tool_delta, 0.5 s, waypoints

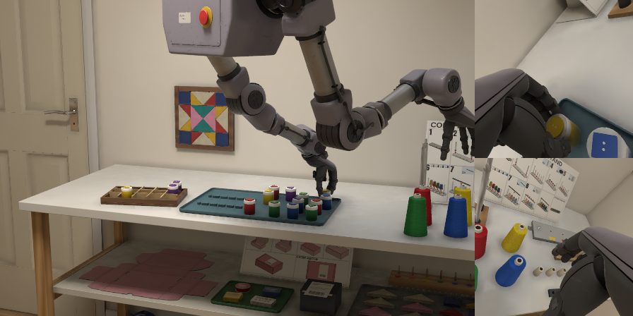R 588 347 1754, 0 100 0, 79 0 61, 96, tips 15 -12 123, 26 105 124, 5 106 125, -16 106 122, -40 102 103. L 296 561 2185, 0 100 0, -72 0 -70, 31, tips 15 -22 125, 22 -68 126, 5 -68 126, -11 -41 65, -27 -38 59. Base. Camera 610, 0 20 98, 100 0 0

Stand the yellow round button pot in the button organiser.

L500500458500500502484t501485497i499509498m500505498r500500496l500500496 B500500500
